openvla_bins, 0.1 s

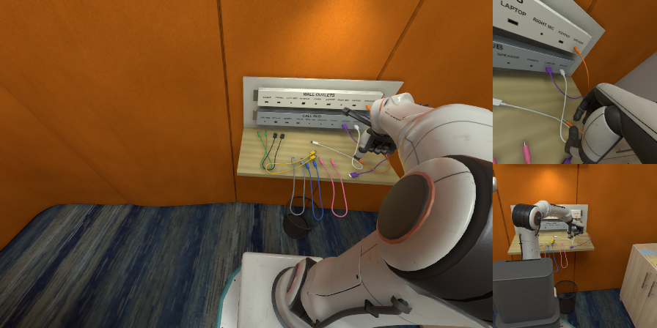R 476 -38 679, 2 65 76, 80 -46 37, 4, tips 24 48 154, 26 85 156, 9 62 106, -14 57 94, -30 55 84. Base. Camera 1418, 0 -67 -74

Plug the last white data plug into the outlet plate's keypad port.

115 120 135 128 122 120 7 128 128 128 128 128 128 128 128 128 128 128 128 128 128 128 128 128 128
